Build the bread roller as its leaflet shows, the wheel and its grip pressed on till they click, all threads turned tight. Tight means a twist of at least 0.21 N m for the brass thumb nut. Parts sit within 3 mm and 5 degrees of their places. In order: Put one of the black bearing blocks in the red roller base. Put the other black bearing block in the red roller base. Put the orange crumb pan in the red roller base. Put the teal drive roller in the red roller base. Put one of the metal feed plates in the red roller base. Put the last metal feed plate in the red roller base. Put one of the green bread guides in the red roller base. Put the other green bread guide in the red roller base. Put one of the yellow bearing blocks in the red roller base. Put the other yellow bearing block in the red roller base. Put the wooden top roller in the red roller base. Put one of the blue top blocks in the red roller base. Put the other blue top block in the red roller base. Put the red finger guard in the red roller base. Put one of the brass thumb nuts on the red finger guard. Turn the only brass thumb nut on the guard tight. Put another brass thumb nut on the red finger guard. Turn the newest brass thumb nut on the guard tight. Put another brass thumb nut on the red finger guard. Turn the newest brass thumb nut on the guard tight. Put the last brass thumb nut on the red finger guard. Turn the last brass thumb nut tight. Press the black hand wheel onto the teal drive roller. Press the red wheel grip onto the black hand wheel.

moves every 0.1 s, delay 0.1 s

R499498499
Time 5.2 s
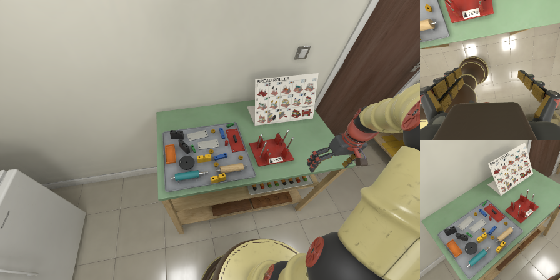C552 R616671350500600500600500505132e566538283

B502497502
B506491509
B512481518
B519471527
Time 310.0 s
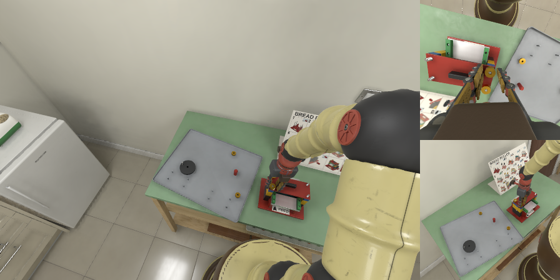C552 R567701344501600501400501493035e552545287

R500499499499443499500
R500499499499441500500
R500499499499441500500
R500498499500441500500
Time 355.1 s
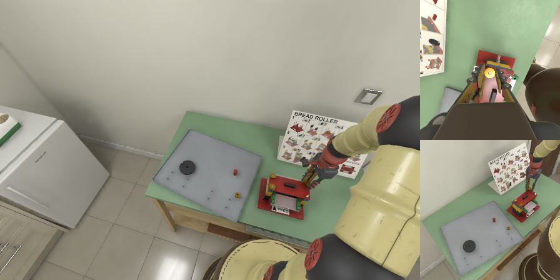C552 R608700346501600500479500402024e570549291

R498499499501560500500
R498499499501560500500
R499499499501559500500
R499499499501559500500
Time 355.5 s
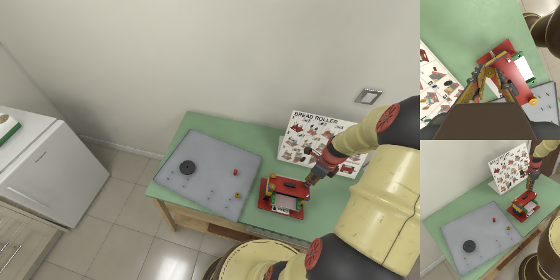C552 R608700346501600500414501450024e570549292

R499499499501559500500
R499499499501559500500
R499499499501547500511
R499498499501526500500
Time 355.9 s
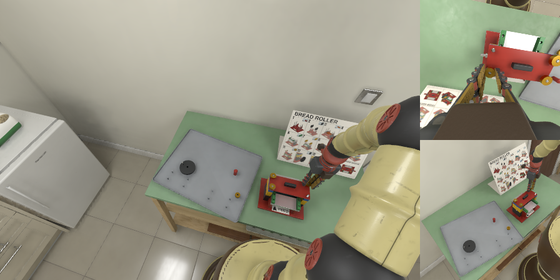C552 R608700346501600501404500528024e570549291

hold
hold
hold
hold
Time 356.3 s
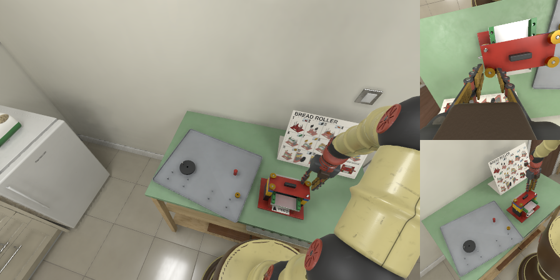C552 R608700346501600501409500540036e570549291

R499499499500487500500
R499499499500466500500
R499498499500448499500
R499498499500442499500
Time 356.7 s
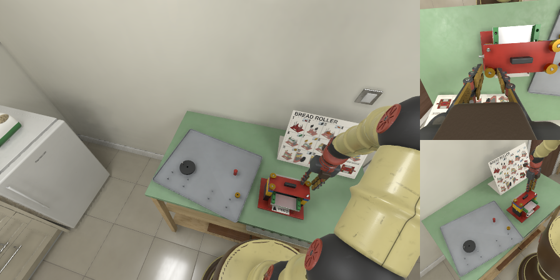C552 R608701346500600501401500512036e570549291

R499498499499441499500
R499498499499441500500
R499498499500440500500
R499499499500441500500
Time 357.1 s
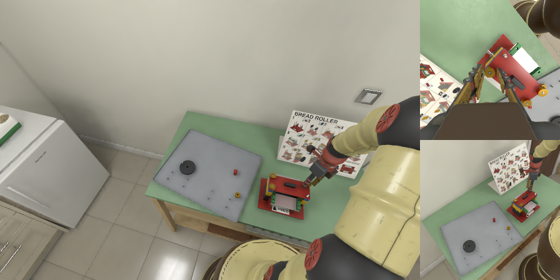C552 R608700346501600501424501435036e570549291

R499499498500441500500
R499498499500441500500
R499498499500441499500
R499498499500441499500
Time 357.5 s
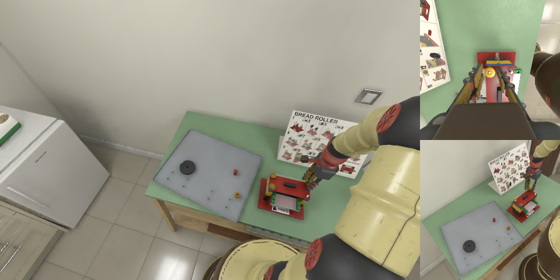C552 R608700346500600501495501400036e570549291

R499498498499440499500
R500498498499441500500
R500499499500441500500
R499499499500441500500
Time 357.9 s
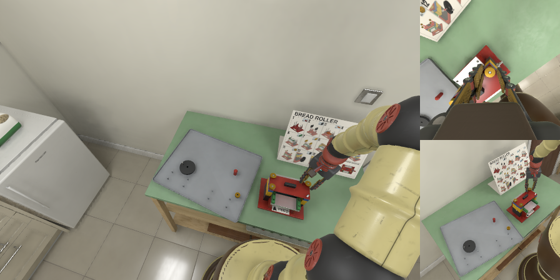C552 R608700346501600501570500429036e571549291

R499499499500441499500
R499498499500441499500
R499498499500441500500
R499498499499440500500
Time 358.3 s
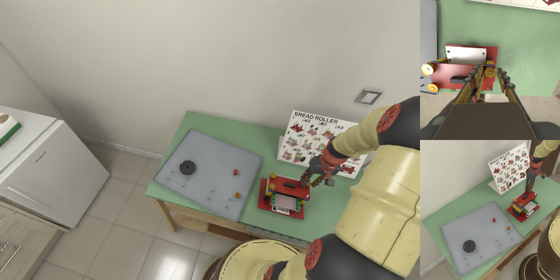C552 R608700346501600501600499503036e570549291

R499498499500440499500
R499499499500441499500
R499498498500441500500
R499498498499441500500
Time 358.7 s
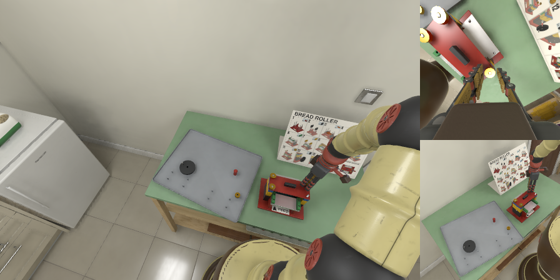C552 R608701346501600501566499575036e570549291

R499498499500441500500
R499499499500441499500
R499499499500441499500
R499498499500441500500
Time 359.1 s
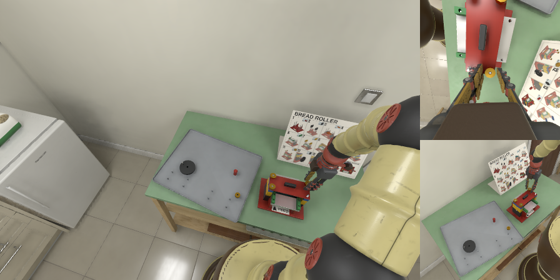C552 R608700346501600501490499599036e570549291

R499498499500453500500
R499498499500475500500
hold
hold
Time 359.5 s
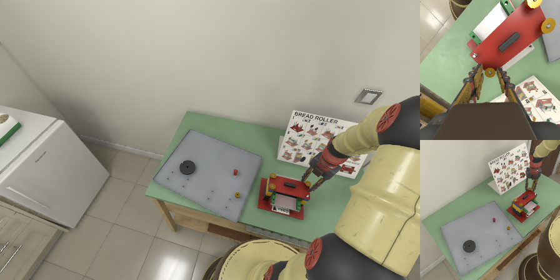C552 R608700346501600501441500580036e570549291

hold
R499498499500500500464
hold
hold
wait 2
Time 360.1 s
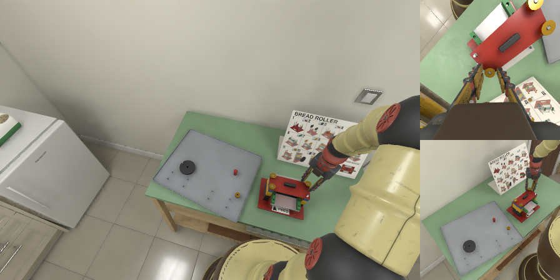C552 R608700346501600500441500580034e570549291

hold
R499499499
hold
hold
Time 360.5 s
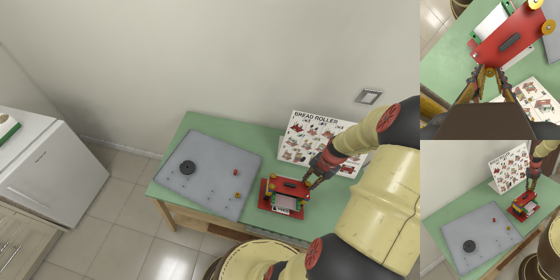C552 R608700346501600501441500580025e570549291

hold
R499499498500512500500
R499499498500534500500
R499499498501552500500
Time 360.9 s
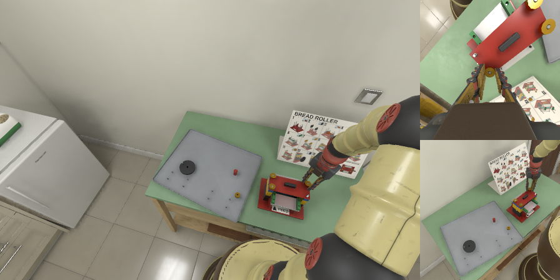C552 R608700346501600501450500586024e570549291

R498499498501559500500
R498499498501559500500
R498499498500559501500
R498499498501559501500
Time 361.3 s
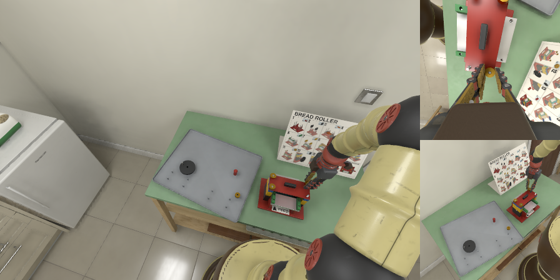C552 R608700346501600501527499596024e570549291

R498499498501559501500
R498499499501559501500
R498499499501560500500
R498499499500560500500
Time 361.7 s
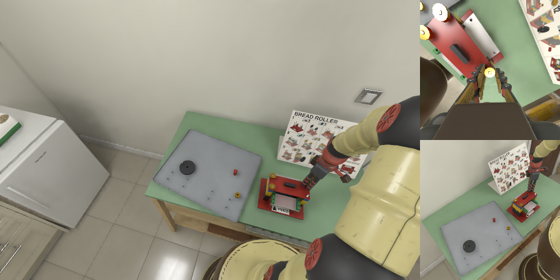C552 R608700346501600501589499546024e570549291

R498499499501559500500
R498499499501559501500
R498499499501559501500
R499499499501559501500
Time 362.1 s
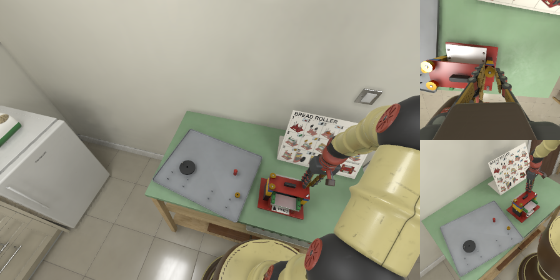C552 R608700346501600501594499466024e570549292

R499499499501559501500
R499499499501560500500
R499499499501560500500
R499499499501559500500
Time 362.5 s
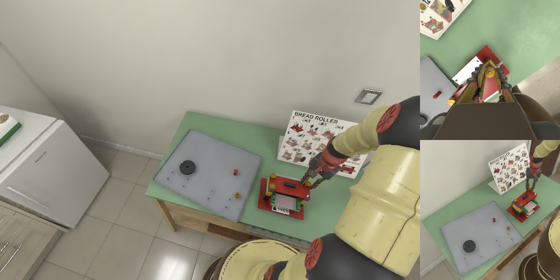C552 R608701346501600501539500408024e570549291

R499499499501559501500
R499499499501559501500
R499499499501559500500
R499499499501559500500
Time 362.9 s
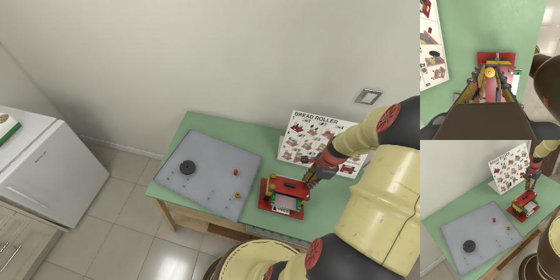C552 R608701346500600501459501409024e570549291

R499499499501559500500
R500499498501560500500
R499499498500560500500
R499499498500559500500
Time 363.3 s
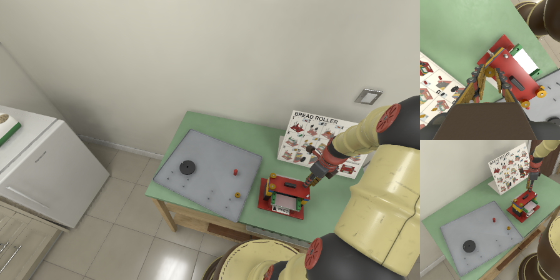C552 R608701346500600501405501468024e571549291

R499499498500559500500
R499499498500547500511
R499499498500525500500
hold
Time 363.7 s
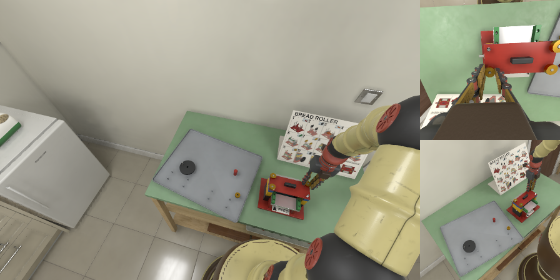C552 R608701346501600501407500538025e570550291

hold
hold
hold
R499498499500489500500
